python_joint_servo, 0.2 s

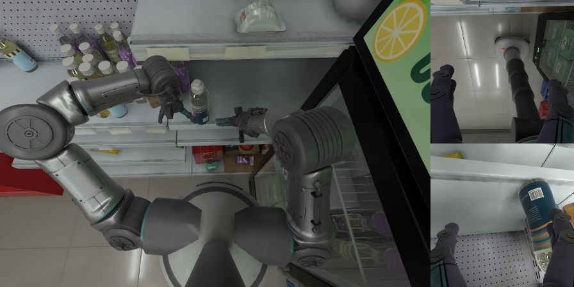R joints 151 -13 19 118 -42 9 -43, 368 -24 124, 51 30 -80, -38 92 10, 83, tips 0 -48 96, 8 48 97, -8 48 97. L joints 146 34 52 107 133 79 -36, 297 135 221, 0 0 -100, 0 -100 0, 83, tips 0 50 96, 8 -49 97, -8 -49 97. Torso joints 519. Camera 38 5 683, 39 3 -92, 8 -100 0
right.servo_j([2.629, -0.228, 0.328, 2.062, -0.741, 0.149, -0.756])
right.gripper.move(0.083)
right.move_thumb(0.000, -0.048, 0.096)
right.move_index(0.008, 0.048, 0.097)
right.move_middle(-0.008, 0.048, 0.097)
left.servo_j([2.554, 0.588, 0.902, 1.876, 2.316, 1.380, -0.636])
left.gripper.move(0.083)
left.move_thumb(0.000, 0.050, 0.096)
left.move_index(0.008, -0.049, 0.097)
left.move_middle(-0.008, -0.049, 0.097)
torso.move(0.519)

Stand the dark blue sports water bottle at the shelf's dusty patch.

right.servo_j([2.653, -0.358, 0.279, 2.084, -0.653, 0.374, -0.809])
left.servo_j([2.554, 0.589, 0.902, 1.877, 2.315, 1.378, -0.636])
